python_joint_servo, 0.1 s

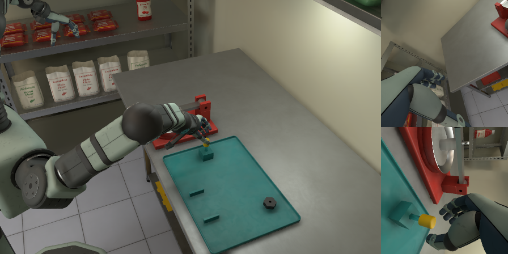R joints 139 32 24 107 14 10 -88, 600 -222 101, 48 -35 -81, 59 81 0, 39, tips 12 13 105, 18 65 105, 4 64 105, -10 65 102. L joints 168 -14 -59 106 -61 -33 1, 429 342 321, 0 0 -100, -100 0 0, 81, tips 13 10 103, 18 -89 104, 3 -89 105, -11 -90 102. Torso joints 598. Base. Camera -75 -874 915, 53 57 -64, 73 -68 -1
right.servo_j([2.427, 0.555, 0.411, 1.870, 0.239, 0.181, -1.540])
right.gripper.move(0.039)
right.move_thumb(0.012, 0.013, 0.105)
right.move_index(0.018, 0.065, 0.105)
right.move_middle(0.004, 0.064, 0.105)
right.move_ring(-0.010, 0.065, 0.102)
left.servo_j([2.927, -0.249, -1.031, 1.848, -1.057, -0.568, 0.013])
left.gripper.move(0.081)
left.move_thumb(0.013, 0.010, 0.103)
left.move_index(0.018, -0.089, 0.104)
left.move_middle(0.003, -0.089, 0.105)
left.move_ring(-0.011, -0.090, 0.102)
torso.move(0.598)
base.move(0.000, 0.000, 0.000)

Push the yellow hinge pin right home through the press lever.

right.servo_j([2.394, 0.556, 0.403, 1.872, 0.216, 0.213, -1.552])
right.gripper.move(0.030)
right.move_thumb(0.012, 0.017, 0.105)
right.move_index(0.018, 0.059, 0.105)
right.move_middle(0.004, 0.059, 0.105)
right.move_ring(-0.010, 0.060, 0.102)
